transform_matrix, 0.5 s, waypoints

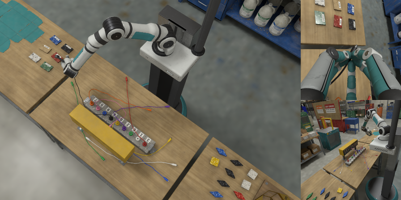R 453 -479 277, -40 -61 -68, -70 68 -21, 7, tips 0 -11 145, 10 -3 144, 7 9 144, -6 11 144, -11 -6 144. Base. Camera 1022 525 1965, -37 -22 -90, -61 79 6
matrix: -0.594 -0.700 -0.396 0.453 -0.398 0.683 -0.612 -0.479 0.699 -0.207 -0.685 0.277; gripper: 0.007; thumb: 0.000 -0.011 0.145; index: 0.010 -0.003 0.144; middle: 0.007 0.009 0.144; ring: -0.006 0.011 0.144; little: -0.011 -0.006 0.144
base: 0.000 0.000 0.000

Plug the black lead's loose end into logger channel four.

matrix: -0.514 -0.790 -0.334 0.482 -0.430 0.575 -0.696 -0.496 0.742 -0.214 -0.635 0.400; gripper: 0.000; thumb: 0.000 -0.008 0.143; index: 0.005 -0.002 0.141; middle: 0.004 0.005 0.141; ring: -0.003 0.005 0.141; little: -0.006 -0.002 0.141
